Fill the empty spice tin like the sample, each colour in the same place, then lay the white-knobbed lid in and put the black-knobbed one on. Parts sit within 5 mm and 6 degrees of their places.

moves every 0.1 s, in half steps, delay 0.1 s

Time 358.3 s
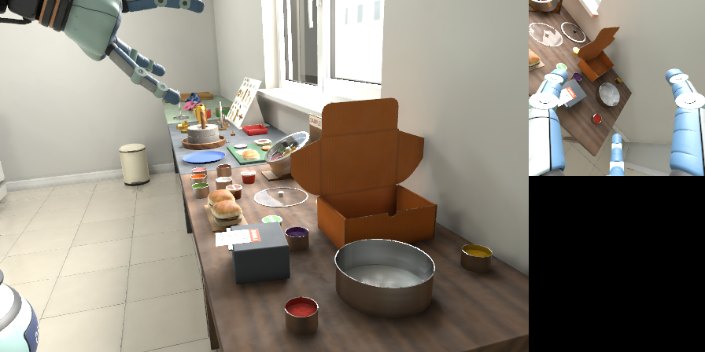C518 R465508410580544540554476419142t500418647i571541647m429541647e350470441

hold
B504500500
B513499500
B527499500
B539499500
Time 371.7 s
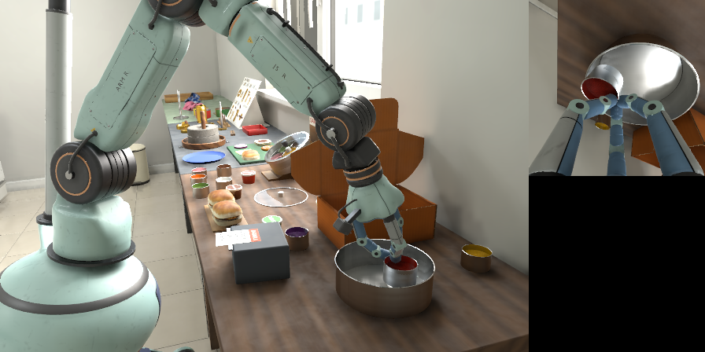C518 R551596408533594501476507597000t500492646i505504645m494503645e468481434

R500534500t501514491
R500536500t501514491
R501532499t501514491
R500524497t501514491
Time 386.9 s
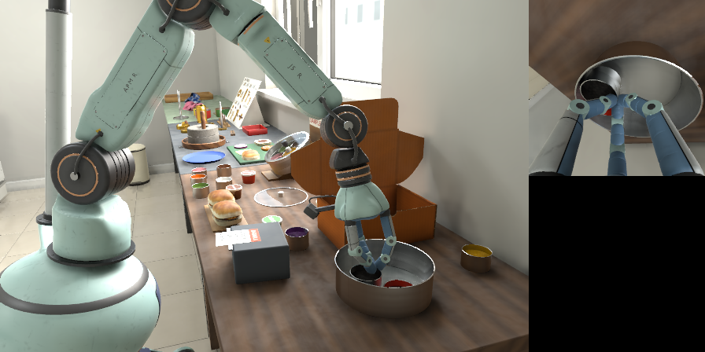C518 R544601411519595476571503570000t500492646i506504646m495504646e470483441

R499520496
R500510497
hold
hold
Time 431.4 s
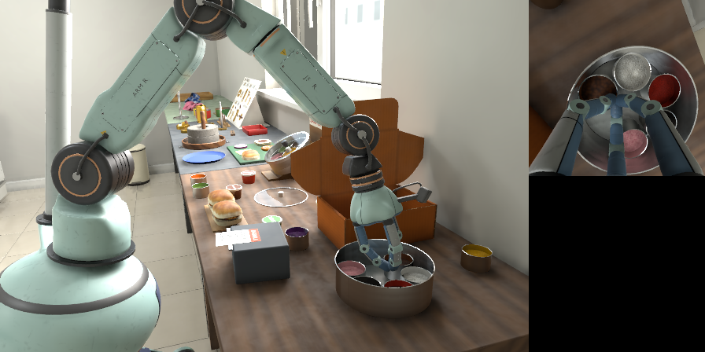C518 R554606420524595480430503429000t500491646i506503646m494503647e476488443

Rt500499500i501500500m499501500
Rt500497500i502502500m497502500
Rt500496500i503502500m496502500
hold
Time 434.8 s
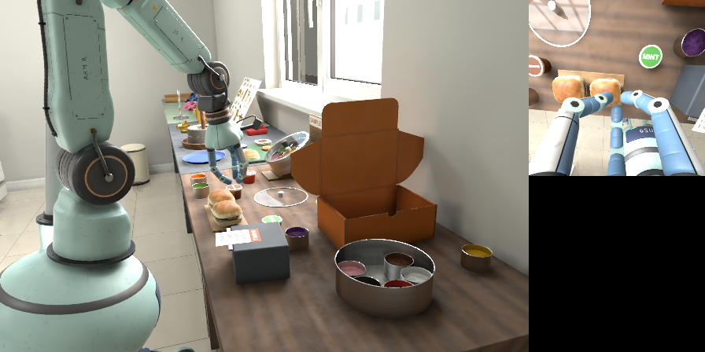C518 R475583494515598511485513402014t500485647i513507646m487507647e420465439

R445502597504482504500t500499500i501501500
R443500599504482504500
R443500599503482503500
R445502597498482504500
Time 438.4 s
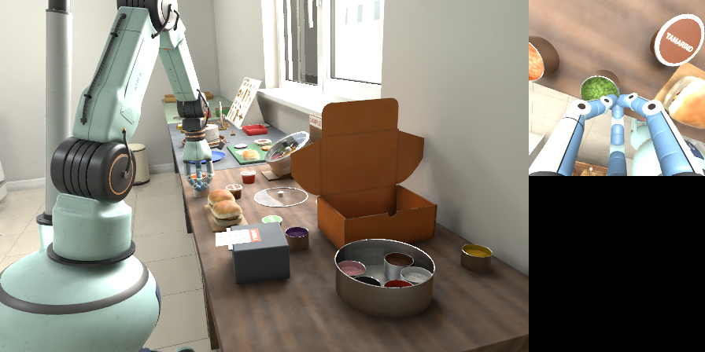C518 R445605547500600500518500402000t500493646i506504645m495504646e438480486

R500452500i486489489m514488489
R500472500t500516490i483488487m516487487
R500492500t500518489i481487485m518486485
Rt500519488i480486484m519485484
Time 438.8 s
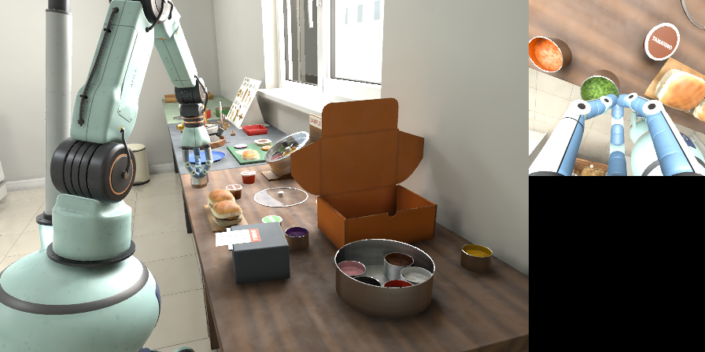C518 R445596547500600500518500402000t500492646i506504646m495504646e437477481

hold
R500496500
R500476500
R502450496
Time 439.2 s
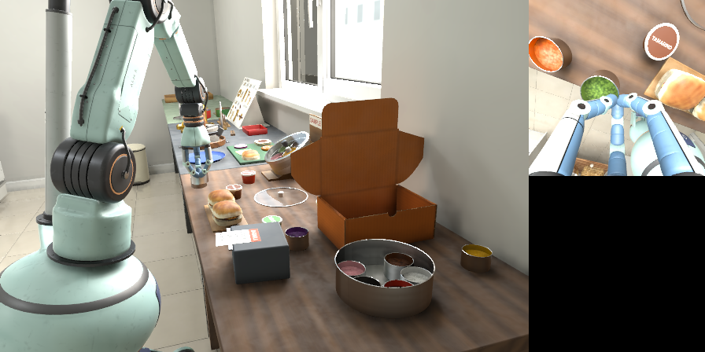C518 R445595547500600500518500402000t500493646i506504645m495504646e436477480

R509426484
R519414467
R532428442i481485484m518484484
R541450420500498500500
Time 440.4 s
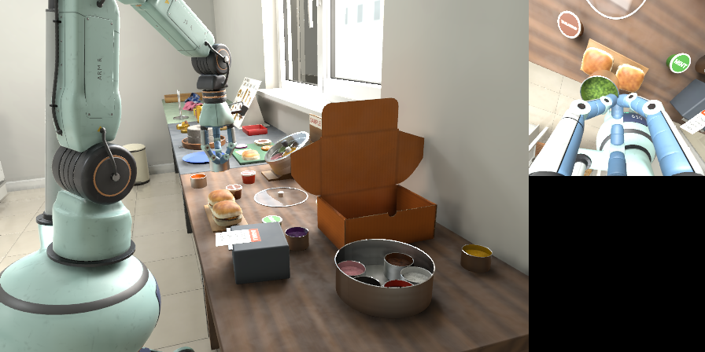C518 R468574504499600502520502402000t500493646i506504645m495504646e425465443

R558500403
R559500407
R563500412499498499500
R569502412
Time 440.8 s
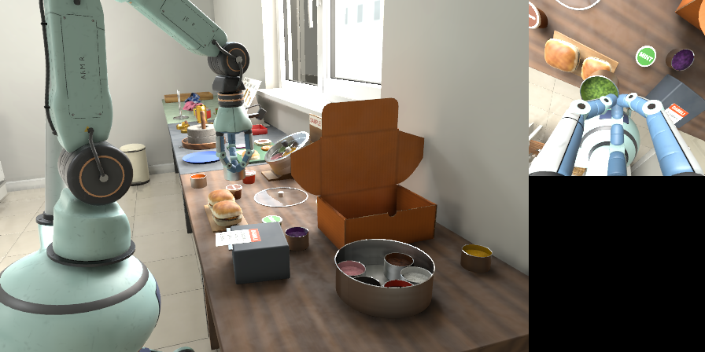C518 R480574483499600503521503402000t500492646i506504645m495504646e419464442

R576502414499498499500
R578500420
R582500424500498500500
R586502426
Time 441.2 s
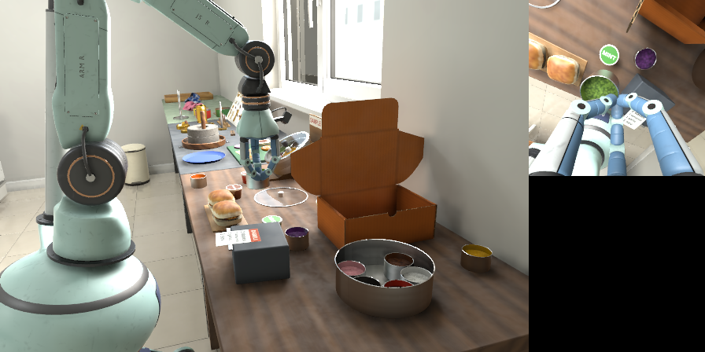C518 R496574465499600504522504403000t500492646i506504645m495504646e424465447

R588502427t501520487m516483485
R586502429499498499500
R588502427
R586502426
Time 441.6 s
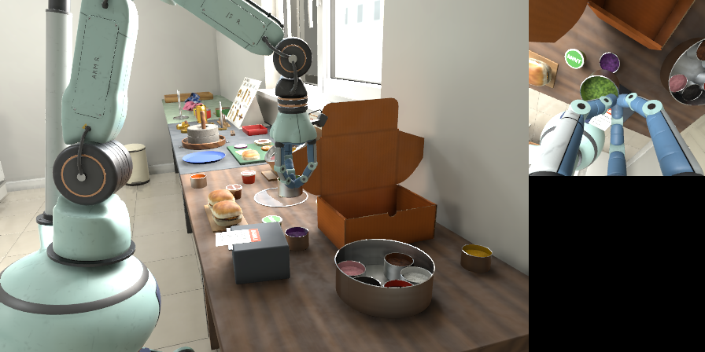C518 R514574450498600504523505403000t500492646i506504645m495503646e439468449

R585500427500498500500
R586502429
R585508430500498497500t501520487i483485486m515483486
R581518431
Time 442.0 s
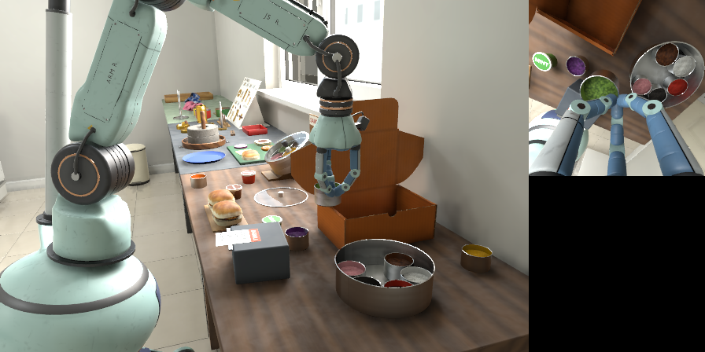C518 R533574434498600505525505403000t500492646i506504645m495503646e456474444

R564544446
R546568462500500500500
R525568480
R507552493
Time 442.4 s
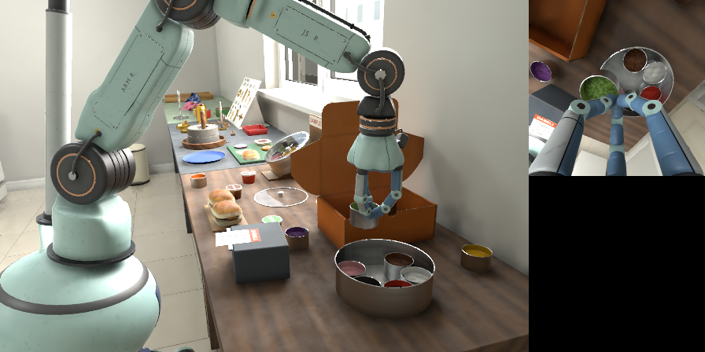C518 R547583422498600505525506403000t500492646i506503645m495503646e471484438

R499526501
R499508501
hold
R500500500
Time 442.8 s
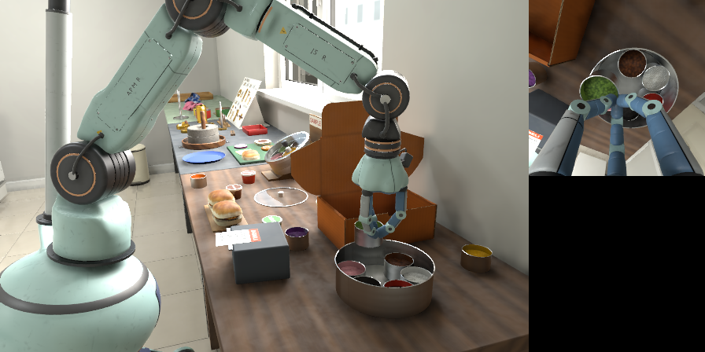C518 R548590421498600505525505403000t500492646i506503645m495503646e474486437

R500502500t501521487i484485486m514483487
R501510499
R501522499
R501530499
R501532499
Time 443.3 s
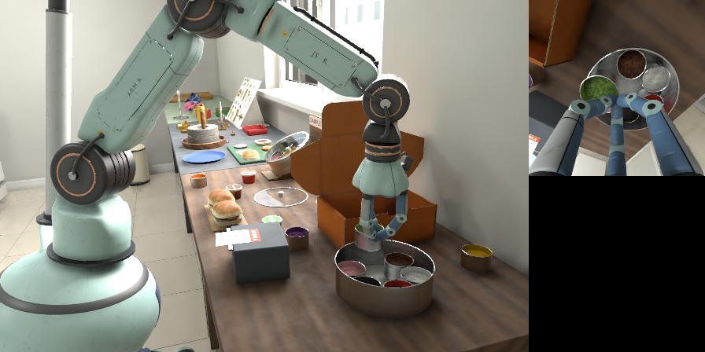C518 R548592421499600505525505403000t500492646i506503645m495503646e475487437

R500532500
R500532500
R500536500
R500536500
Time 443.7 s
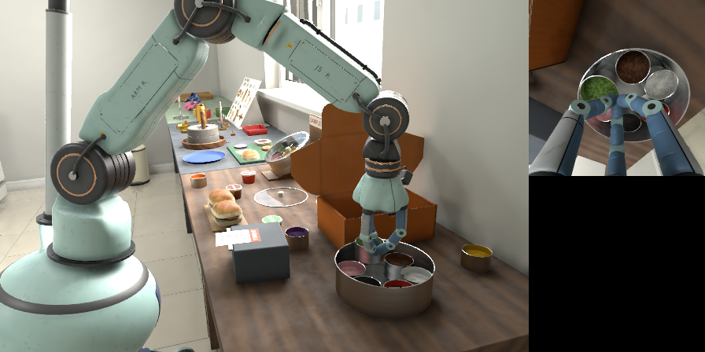C518 R548599421498600505525505403000t500492646i506503645m495503646e478490436

R499530501t501521486i485484486m513483487
R499522501
hold
R500502500
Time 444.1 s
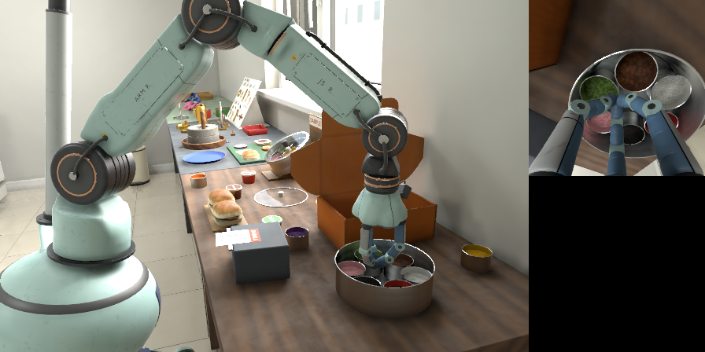C518 R548606421498600505525505403000t500492646i506503645m495503646e481492436

hold
hold
R500502500t501521486i485485487m512483488
R499504501t501517491i488490491m511490492
Rt500506497i496496497m503495497
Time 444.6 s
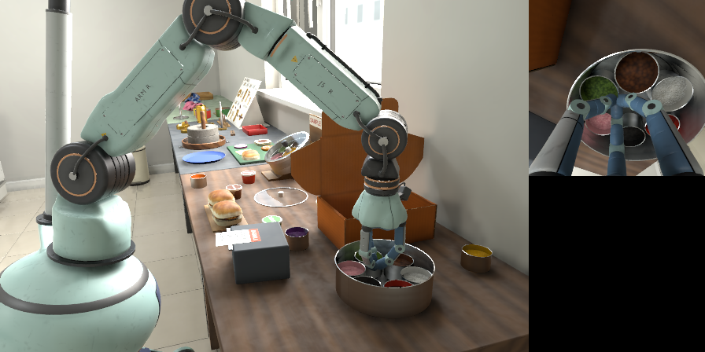C518 R548607421499600505525505403000t500492646i506503645m495503646e481492436

Rt500499500i501500500m499500500
Rt500497500i503501500m497501500
Rt500497500i503501500m497501500
hold
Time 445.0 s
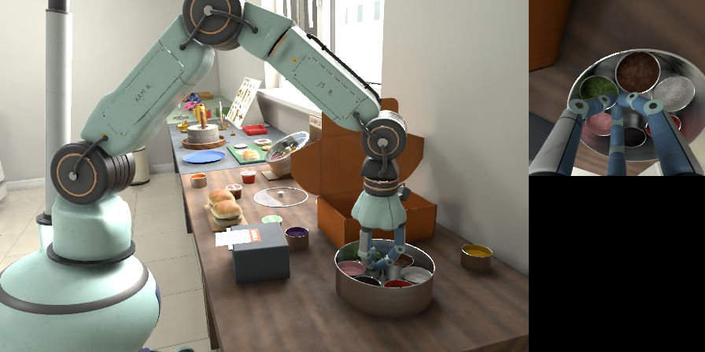C518 R548607421499600505525505403002t500490647i508504646m493504646e481492436

hold
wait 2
R500496500i499500500
R499488501
R499468501
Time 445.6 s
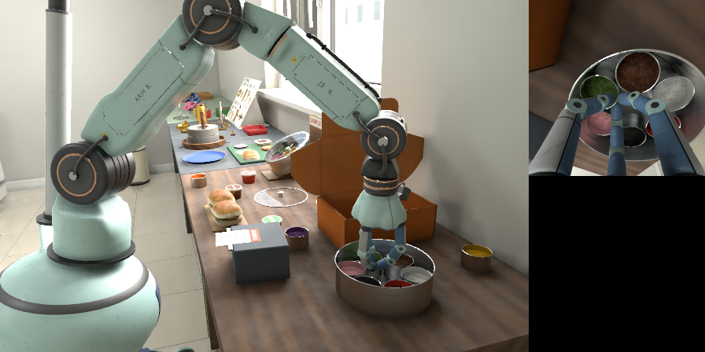C518 R548606421499600505525505403006t500488647i510505646m491505646e481492436

R500450500500498500500
R507438502499484496500t500499500i501500500m498501500
R515436505499468493500i502501501
R524456508498452491500t500499500
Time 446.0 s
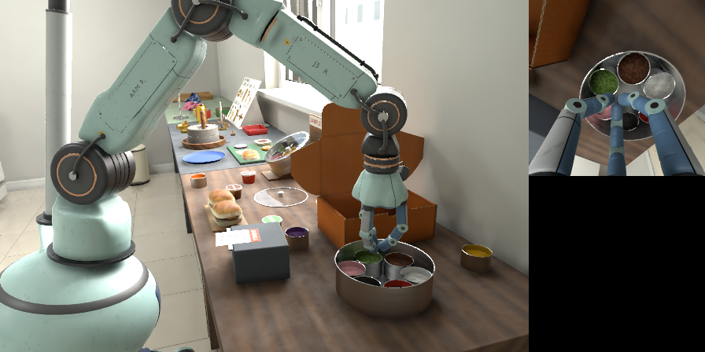C518 R548597421500600505530505405006t500488647i509505646m491505646e477488437

R531478510495442488500t500499500
R533492510494436487500i501501500m499501500
R532498512492436488500t500499500i501501500m499501500
R532500512491436490500i501501500
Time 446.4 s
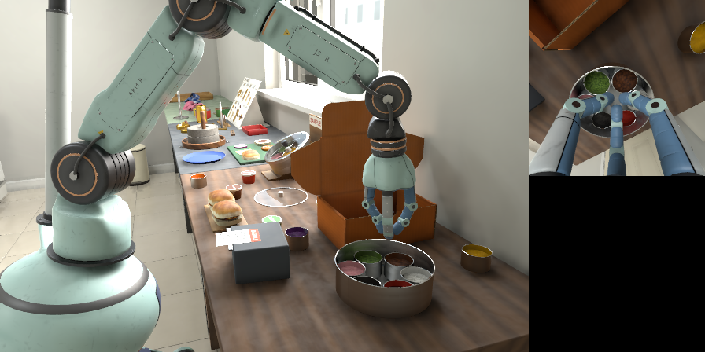C518 R555590424507600503570497429010t500487647i511506647m489506646e475487438

R533502510489434488500
R533502510489434488500m499500500
R533500510489434491500i501501500
R532498512488436492500
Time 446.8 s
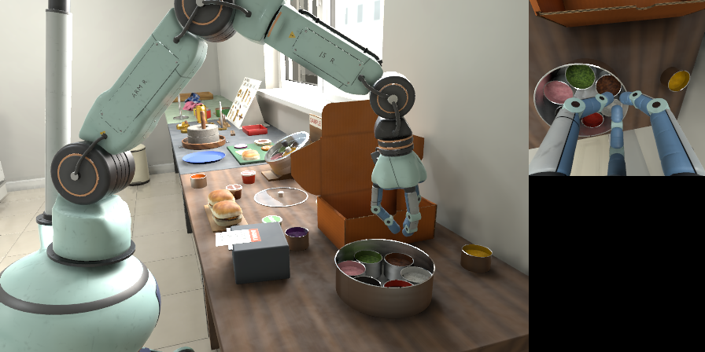C518 R563591426515599500595486472011t500486647i512507647m488507646e477488440

R532500512486436494500
R535500512486432496500
R536500511486432496500t500499500m499501500
R533500510487434498500
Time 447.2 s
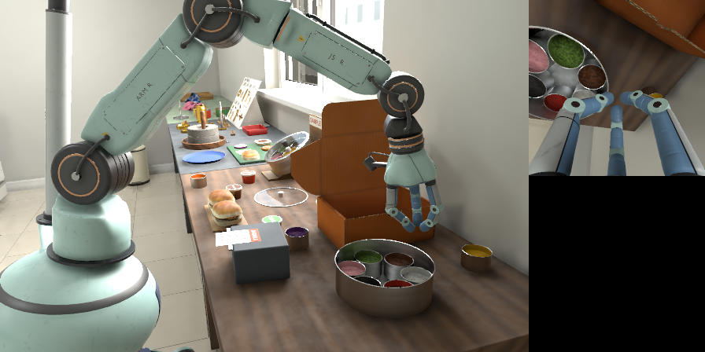C518 R569590428518598499597482516012t500486647i513507647m488507646e480491440

R533500510487432498500
R535500512489434497500
R535500512492434497500t500499500i501500500
R533500510493434493500
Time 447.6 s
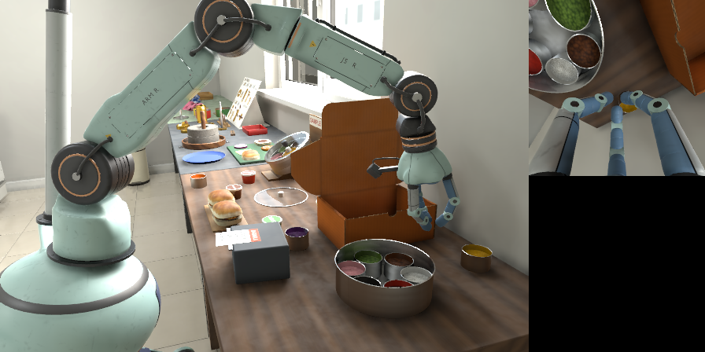C518 R578590431521598500573484567014t500485647i513507647m487508646e484496441

R534500508494434490500
R532500509494436490500
R532502509494436490500m499500500
R532500509492436485500
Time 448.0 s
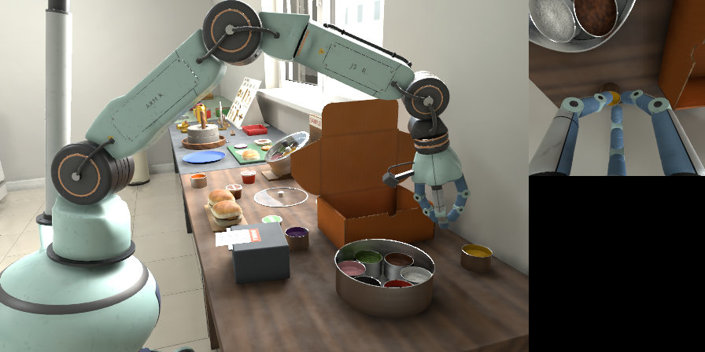C518 R585590433525597507532485594015t500484647i514507647m487508646e488500439

R532500509493438483500
R531500510493438483500
R532504509493438483500t500499500i501501500
R532514509491440481500
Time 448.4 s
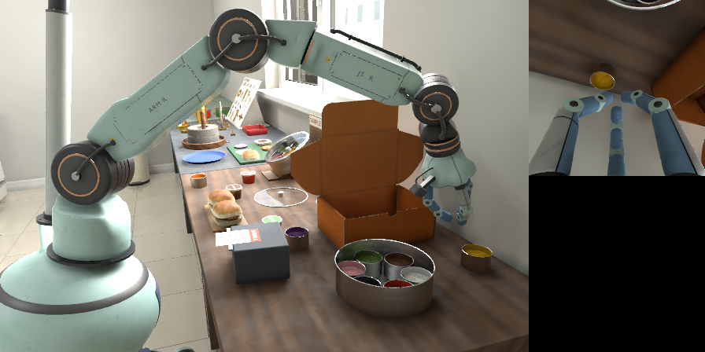C518 R592591436531594515484490598015t500484647i514508647m486508646e490503438

R531522507490444480500
R521534505492462485500
R511538503496480493500
R504526502499492496500
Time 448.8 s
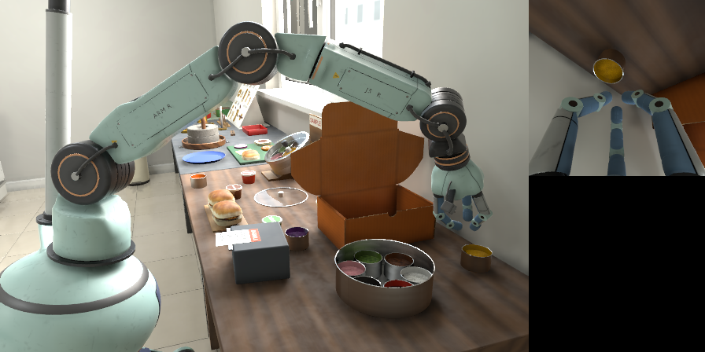C518 R598596437536591521452499587017t500483647i514508647m486508646e494509436

R500510500
hold
R500500500500500500500
R500502500
R499514499
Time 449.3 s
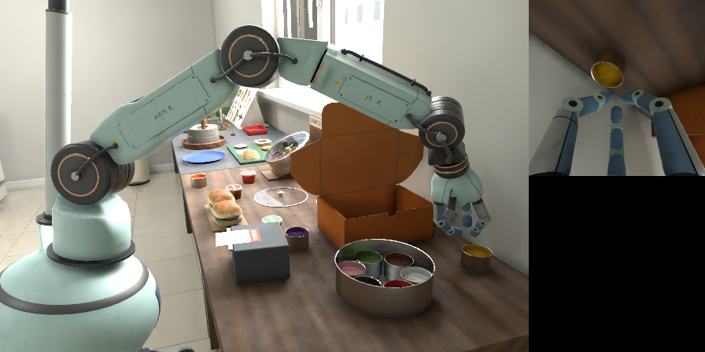C518 R598599437537591521450500586017t500483647i514508647m486508646e495510436

R495526497
R495532497
R496534498
R500530500
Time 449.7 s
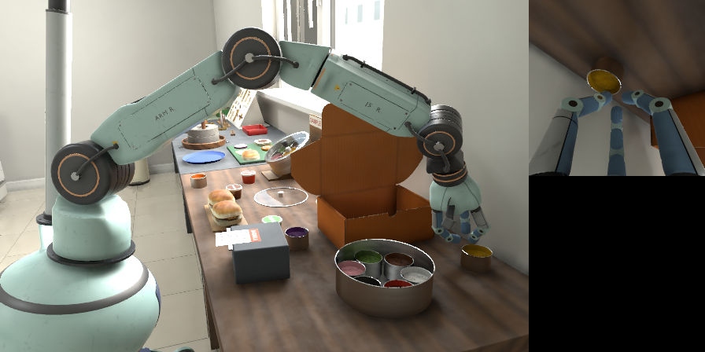C518 R597603437536591521450500586017t500483647i514508647m486508646e496511436

R500524500
R500514500
hold
hold
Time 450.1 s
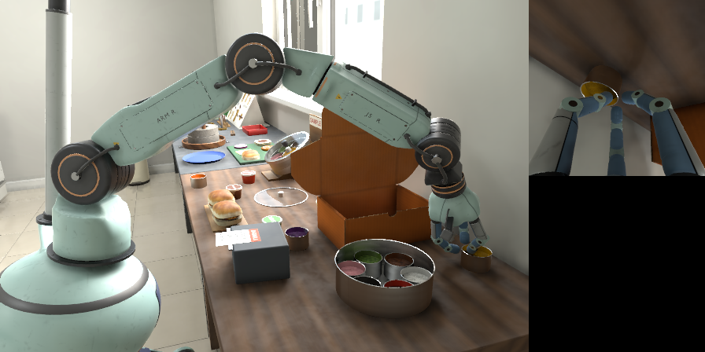C518 R597608437537591521450500586016t500484646i515508647m486508646e497513436

Rt500504500i496497500m504498500
hold
Rt500505500i495497500m504498500
Rt500505500i495498500m504498500
Ri495498500m504498500
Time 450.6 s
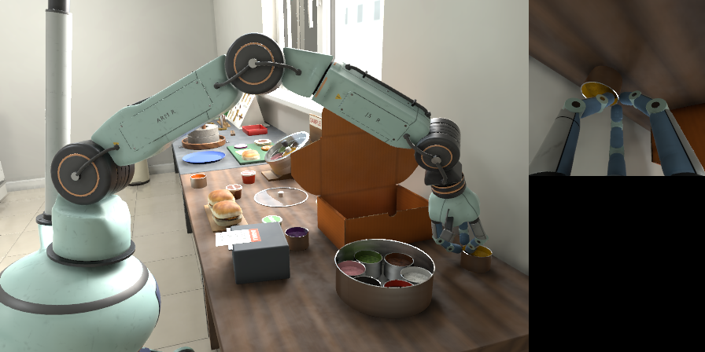C518 R597608437537591521450500586009t500488646i511506647m489506647e497513436

Rt500504500i495497500m501500500
Rt500504500i500499499
Rt500504498i494496496m506496496
Rt500510494i485490489m516490490
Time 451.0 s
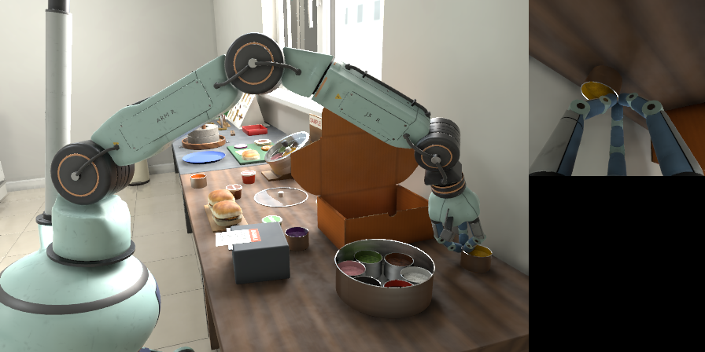C518 R597608437537591521450500586003t500492647i508506648m491506647e497513436

Rt500516489i477486482m523486483
R499500501t500517489i477486482m521486484
R500480500t500517489m519487485
R500456500t500515491i480488486m516489489
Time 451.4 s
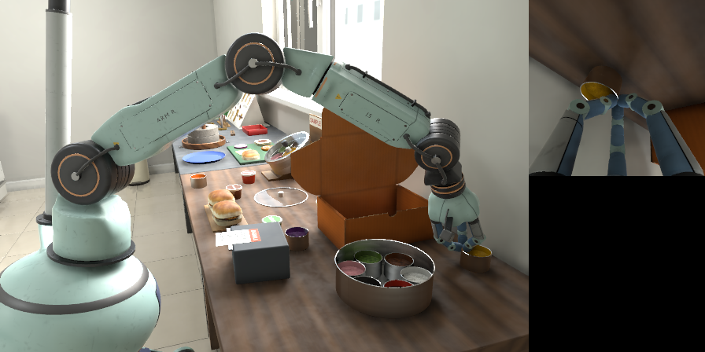C518 R597608437536591521450500586000t500493645i506504646m495504645e497513436

R500444500t500512493i484490489m512491492
R500452500
R500472500t500513492i483489488m513489490
Rt500515491i481488486m515488488
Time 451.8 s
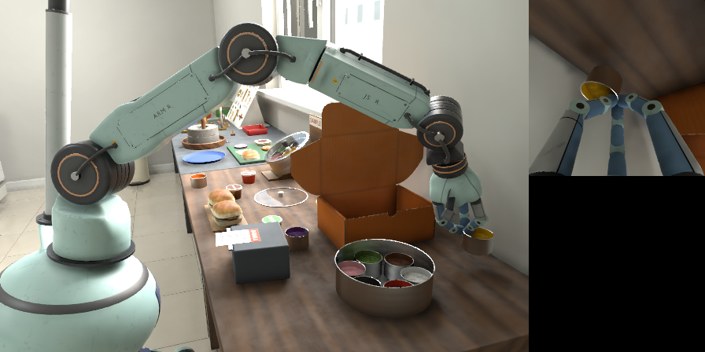C518 R597597437537591521450500586000t500492646i506504646m495504645e494509436

Rt500517490i479487484m517487487
Rt500518489i478487483m518487486
R500496500
R496482501
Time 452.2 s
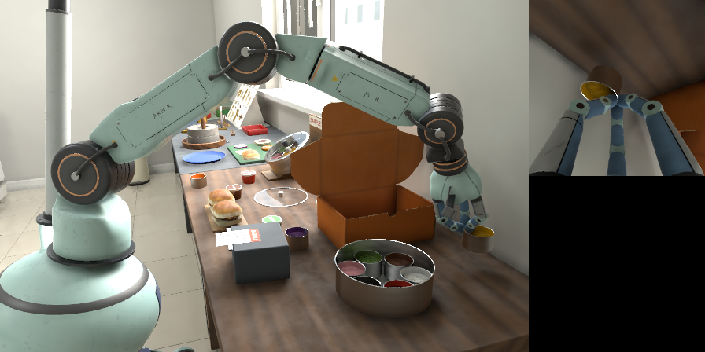C518 R597597437536591521450500586000t500492646i506504646m495504645e494508436

R486468502499496499500
R460472506496488498500
R437490511495482497500t500516491i481488486m515488489
R443524511495484497500t500513492i484490489m511490492
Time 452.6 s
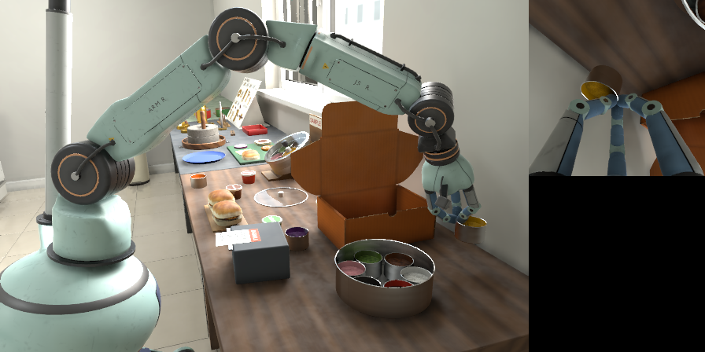C518 R593592438536591522446502584000t500492646i506504646m495504645e490503437

R461552508496490498500
R483554505m511490492
R496540501500498500500
R499520499
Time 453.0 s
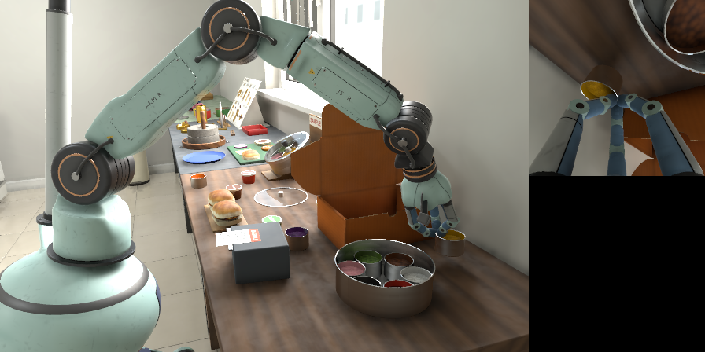C518 R584601439536591522440505580000t500492646i506504646m494504645e487499438

hold
R500500500
hold
R500502500m510490493
R500512500
R500524500
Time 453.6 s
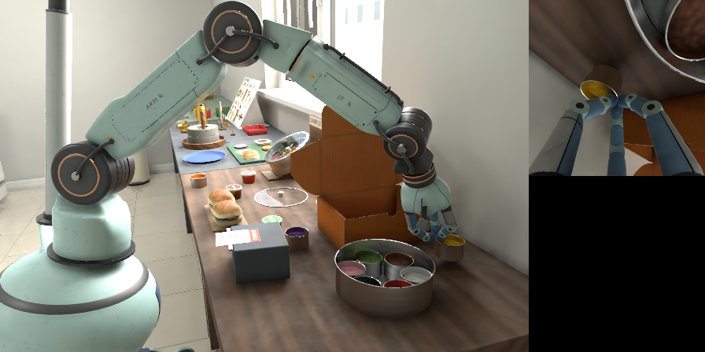C518 R584603439536590522439505579000t500492646i506504646m494503645e488500438

R500528500t501513492i485489488
R500522500t501510495i488491492m508492495
R500512500t500504498i496497497m503497498
Rt500499500i501501500m499501500
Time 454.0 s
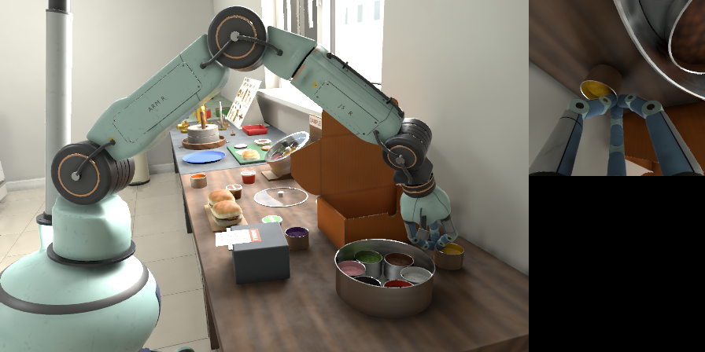C518 R584608439536591522439505579000t500491646i506504646m494503646e490502438

Rt500497500i503502500m497502500
Rt500495500i504502500m495502500
Rt500492500i507503500m494503500
Rt500491501m494503501
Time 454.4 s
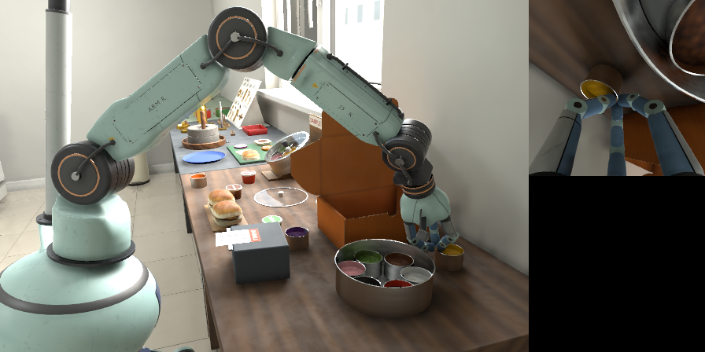C518 R584608439536590522439505579004t500489645i508506646m491505646e490503438

Rt500492502
R500498500t500493502
R500480500
R500460500t500495501i502501500m498501500
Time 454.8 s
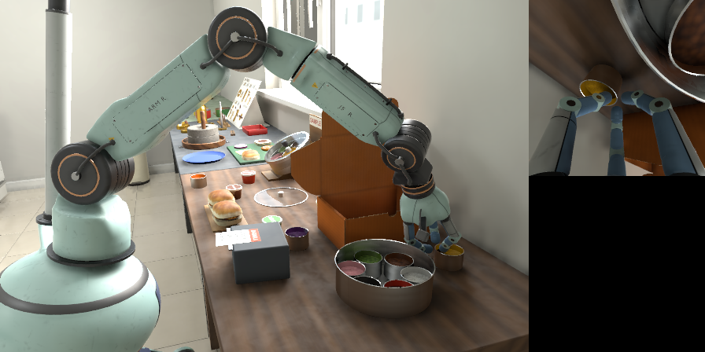C518 R584608439536590522439505579017t500482646i514508646m486508646e490502438

R501454499499500501500t500501500
R503464497497500505500t500501499i504502500m496502500
R504480496494498508500m497502500
R504490496494498508500t500497499i504503500m496503500
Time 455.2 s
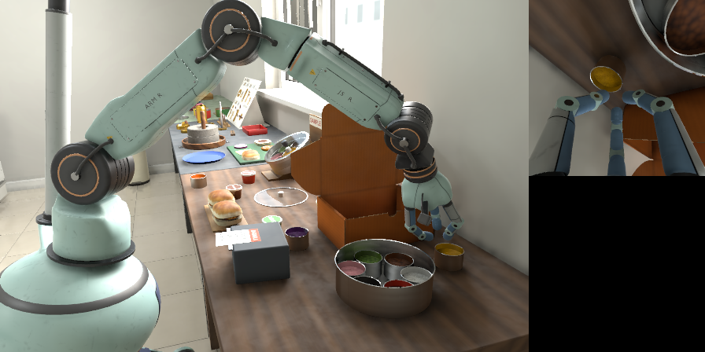C518 R584600439535591521439505579022t500479647i516509646m484509646e488499438

R504494496494500511500t500497500m497502500
R506498495494500511500t500495500i505503500m495503500
R507500496494498511500
R507498496494498511500t500495500i505503500m495503500
